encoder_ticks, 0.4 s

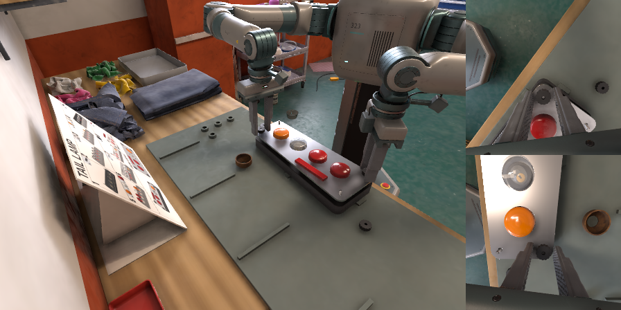R joints 100 31 -95 98 99 -88 1, 618 -133 75, 0 0 -100, 91 -41 0, 36. L joints 94 37 -86 97 -87 96 0, 630 200 76, 0 0 -100, 87 50 0, 36. Torso joints 580. Base. Camera 1211 284 546, -58 -53 -62, -64 77 -7
3188,2397,962,3160,3169,1043,2057,36,3112,2472,1074,3153,1060,3142,2050,36,580,0,0,2048

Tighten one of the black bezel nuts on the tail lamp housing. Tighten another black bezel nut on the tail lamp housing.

3164,2397,996,3159,3150,1016,1373,36,3117,2473,1066,3155,1063,3136,2739,36,580,0,0,2048
